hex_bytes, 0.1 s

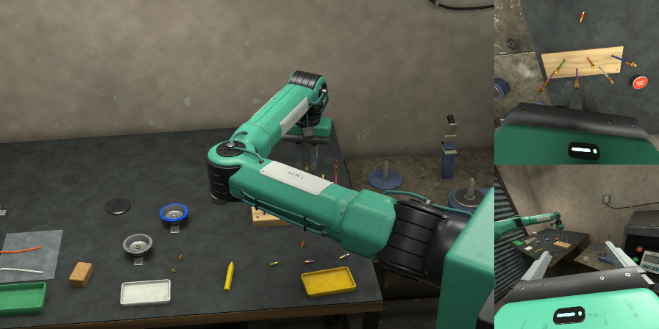R 754 887 1179, -65 7 76, 76 -4 65, 110. L 99 1137 1635, 0 100 0, -98 0 21, 20. Camera 1280, -2 57 82, 100 4 0

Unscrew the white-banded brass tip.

800800800800800800000800800800800800800FF4
